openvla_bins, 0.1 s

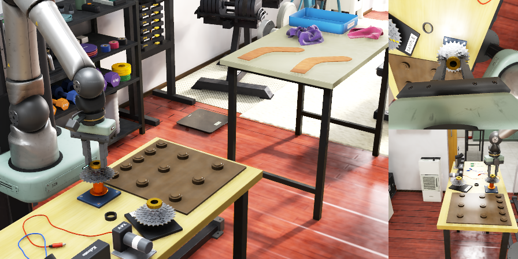R -260 85 1663, 1 90 44, -95 -13 29, 34. Camera 900, -1 -90 -43

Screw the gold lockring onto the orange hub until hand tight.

128 128 128 128 164 145 2
